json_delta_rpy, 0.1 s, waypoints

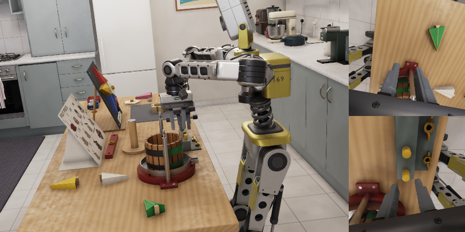R 305 -182 115, -4 16 -99, -97 -26 0, 30. L 369 310 292, 0 0 -100, 100 0 0, 27. Base. Camera 467 1764 776, -6 -95 -29, -99 8 -8

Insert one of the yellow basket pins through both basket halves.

{"right": {"position": {"x": -0.5, "y": -0.2, "z": -9.6}, "rotation": {"roll": 0.1, "pitch": 0.0, "yaw": -0.2}}, "left": {"position": {"x": -0.4, "y": 0.2, "z": -0.2}, "rotation": {"roll": 0.1, "pitch": 0.1, "yaw": -0.3}}}
